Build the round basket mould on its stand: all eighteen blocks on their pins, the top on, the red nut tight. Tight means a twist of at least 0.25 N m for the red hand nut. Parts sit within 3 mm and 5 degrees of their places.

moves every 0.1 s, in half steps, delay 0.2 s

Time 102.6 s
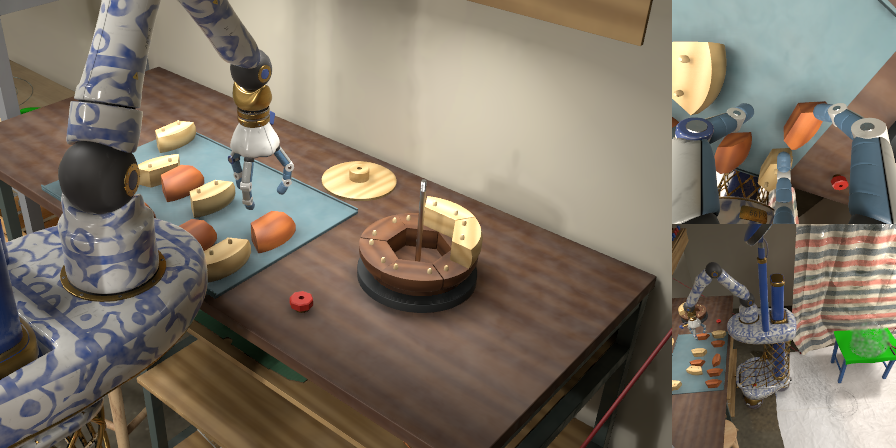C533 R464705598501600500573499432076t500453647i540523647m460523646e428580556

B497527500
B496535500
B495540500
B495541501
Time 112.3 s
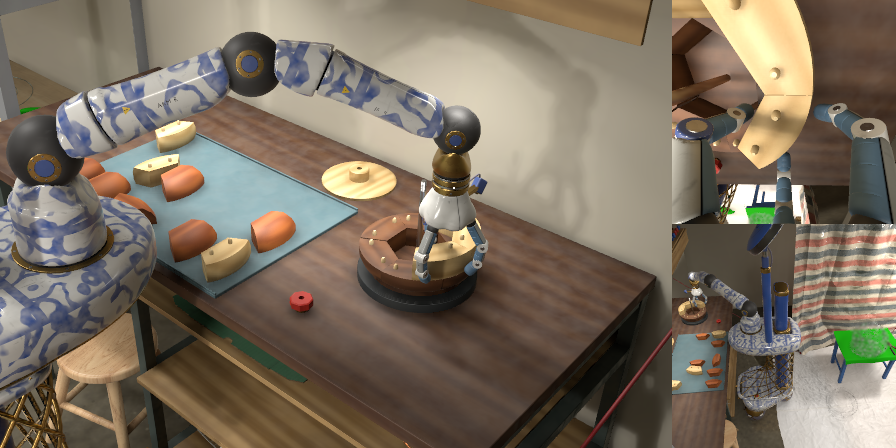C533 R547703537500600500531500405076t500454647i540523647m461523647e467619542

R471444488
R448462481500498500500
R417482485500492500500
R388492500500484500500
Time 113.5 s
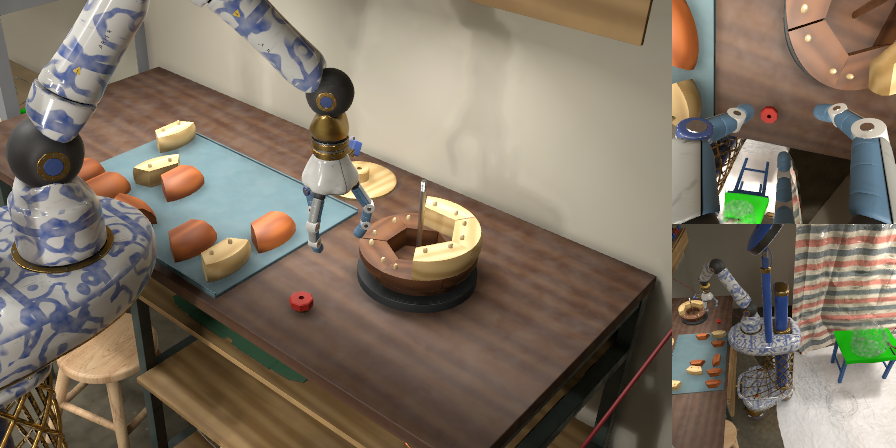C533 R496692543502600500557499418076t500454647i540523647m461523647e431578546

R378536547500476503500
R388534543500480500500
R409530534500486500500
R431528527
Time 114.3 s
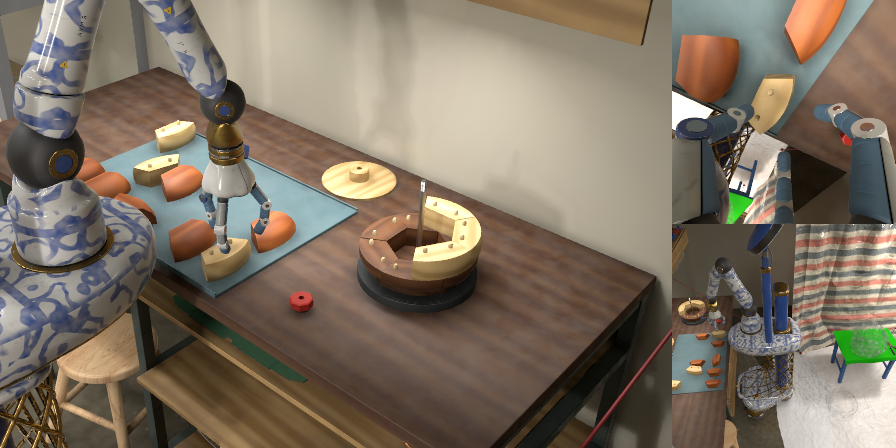C533 R456704560501600500576499435076t500454647i540523647m461523647e414571547

hold
hold
hold
R497518497
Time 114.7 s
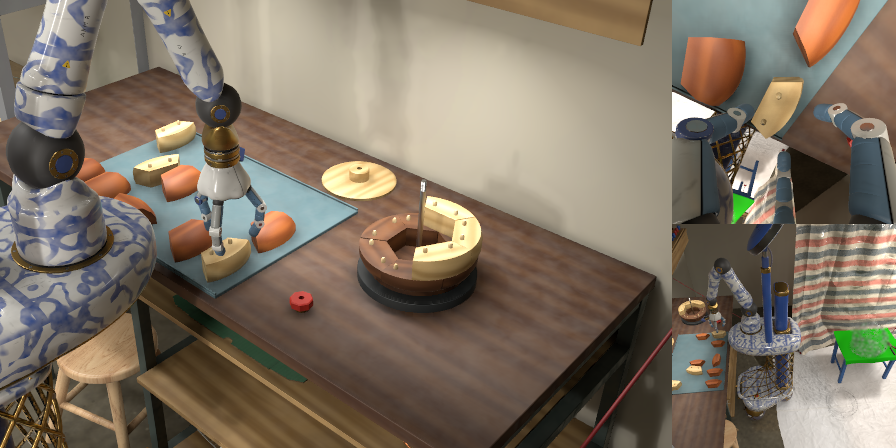C533 R454706561501600500576500435076t500454647i540523647m461523647e415571548

R496536499
R497552500
R497556500
R498550499
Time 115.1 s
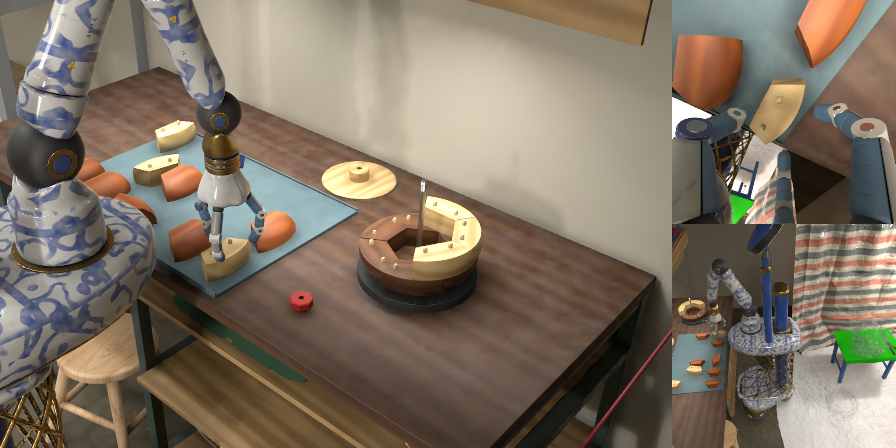C533 R454711561500600500576500435076t500454647i540523647m461523647e418573550

R498538499
R497522497
R497508497
hold
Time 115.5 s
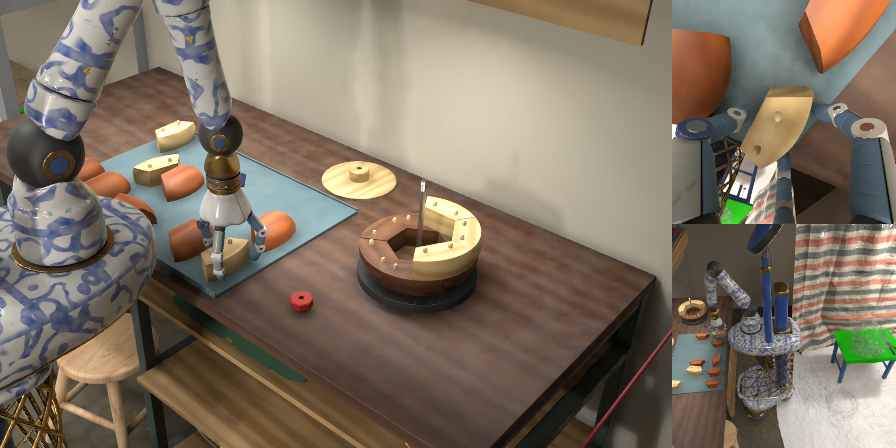C533 R454720561500600500576500435076t500454647i540523647m461523647e428579554

hold
Rt500503500i498498500m503499500
Rt500508500i493495500m504497500
Rt500510500i491495500m504497500
Rt500505500i495497500m504497500
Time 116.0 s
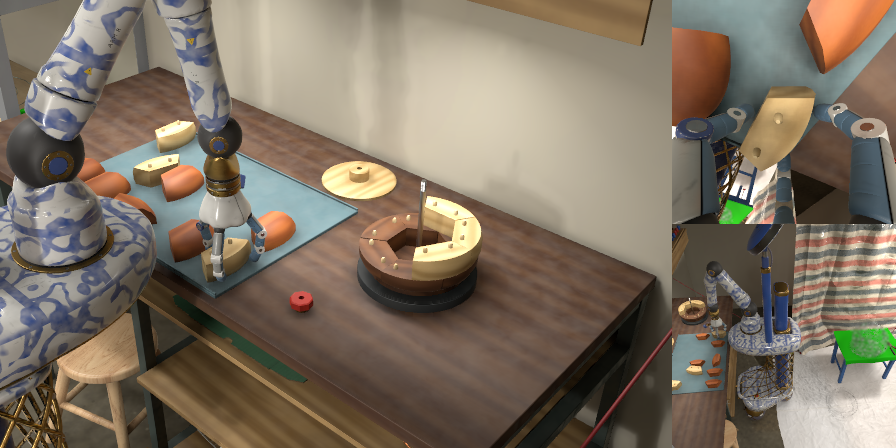C533 R454720561501600500576500435075t500454647i540523647m461523647e429579553

Rt500498500i499500500m505497500
Rt500506498i493495498m507496498
Rt500514496i485490495m513492496
Rt500520495i480487493m517489494
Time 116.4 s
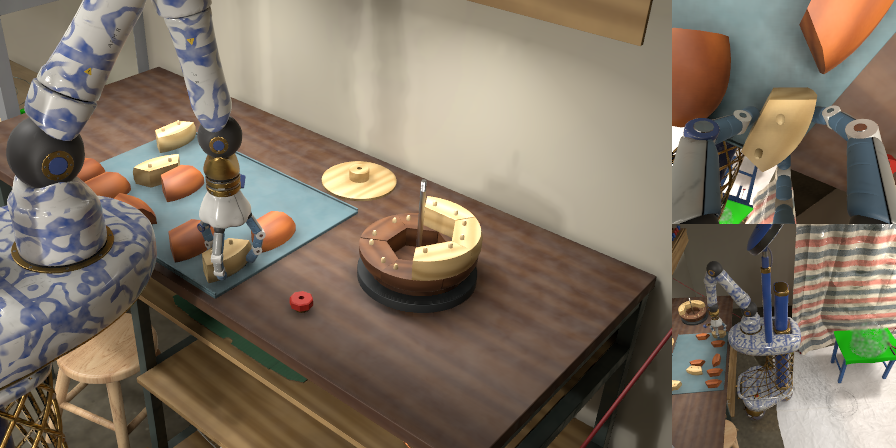C533 R454720561501600500576500435064t500460647i534520647m465520647e429579553

Ri484488494
Rt500519495i488486495m511489496
R498496499t500517495i491486495m509488496
R498486499i491485495m508488496
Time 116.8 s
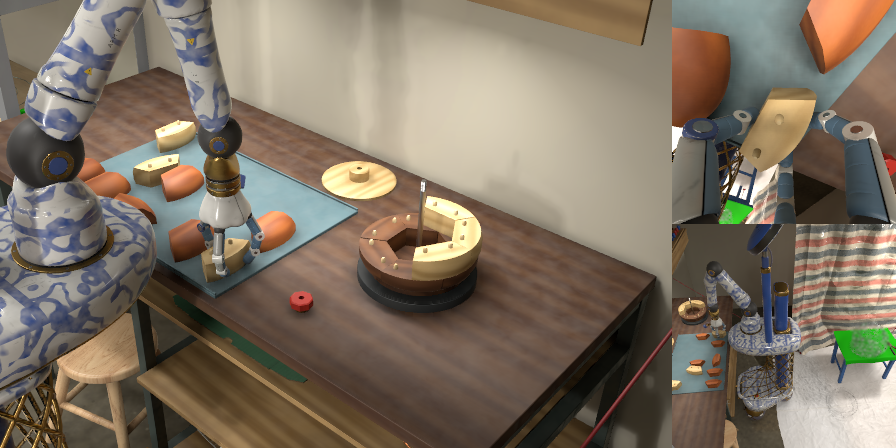C533 R454720561501600500576500435054t500461646i526520645m473519645e429579553

R500472497
R501446496t500518495i492484495m507487496
R505424494
R521424489500504500500
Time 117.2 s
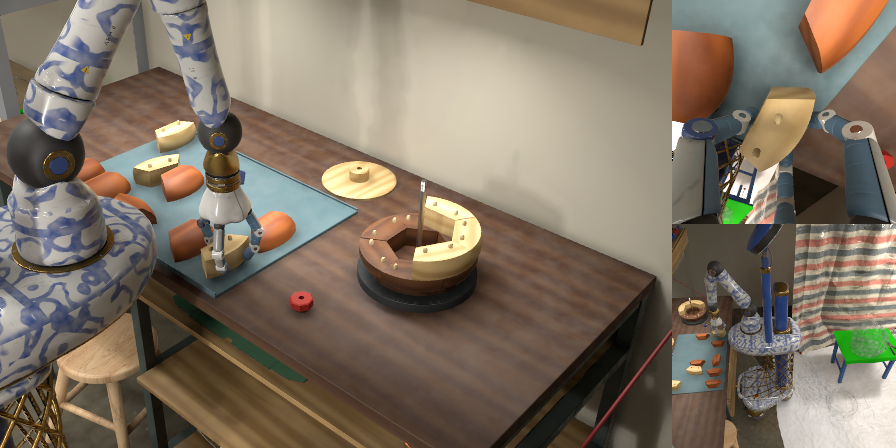C533 R454717561501600500576500435054t500460646i527519645m473519645e426577553

R543438479500516500500i493485495m505487497
R572452470500540500500
R594460463500564500500
R605464459498580499500i494485496m505488497
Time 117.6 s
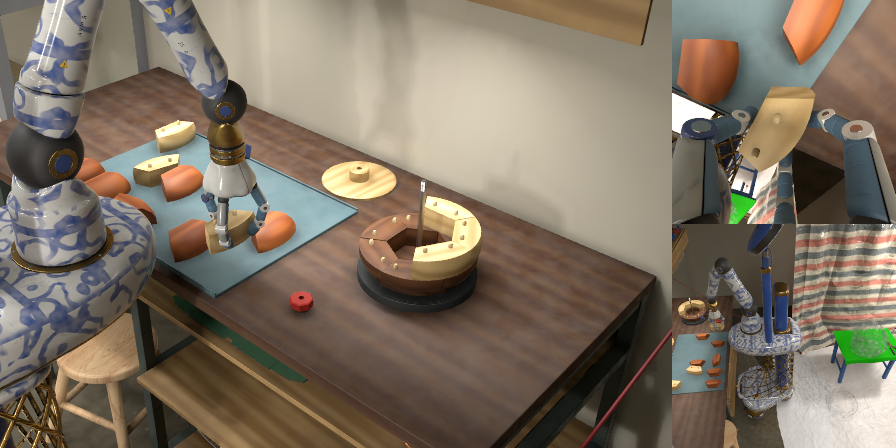C533 R458703559501600501573500432054t500459646i527518645m473518645e414571547

R607466461498588499500
R605468465498590499500i495484496m504488497
R607470466498588499500
R610478469498588499500m503487497
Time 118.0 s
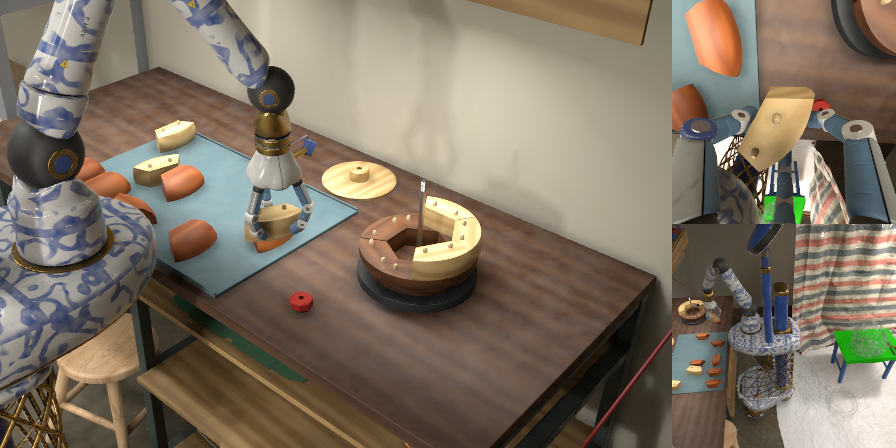C533 R479694551501600501528500404054t500459647i527517645m472517645e420573549

R610486472500588497500
R607496475500580497500
R599500478501568498500
R582504482501546498500
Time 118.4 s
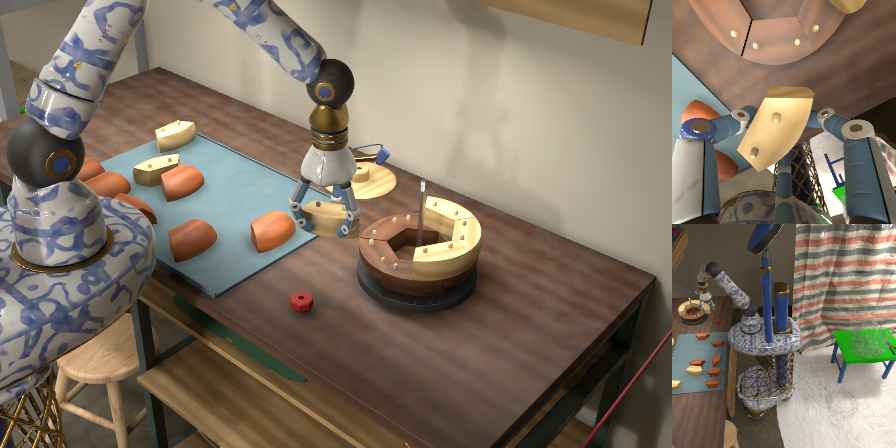C533 R502689545500600500465500406055t500458647i527517645m472517645e432582555

R560506486500524497500
R535504491500510497500
R518502495
R508502497
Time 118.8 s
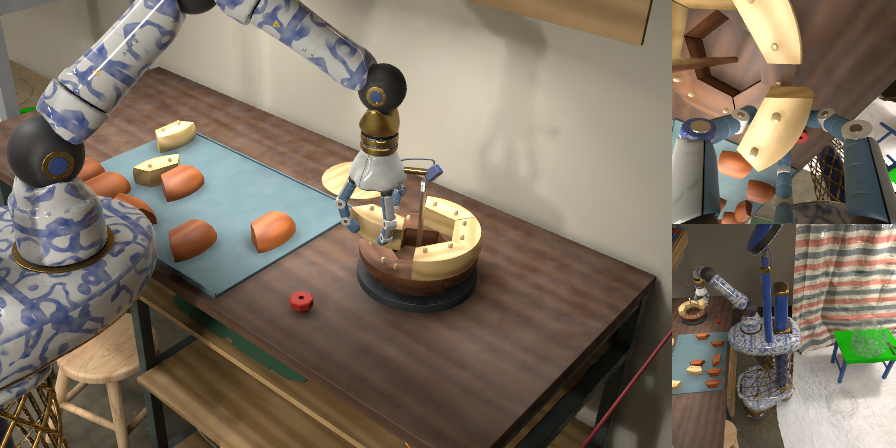C533 R519689541500600500435500424055t500458647i527517645m472516645e445593557

hold
hold
R498500499
hold
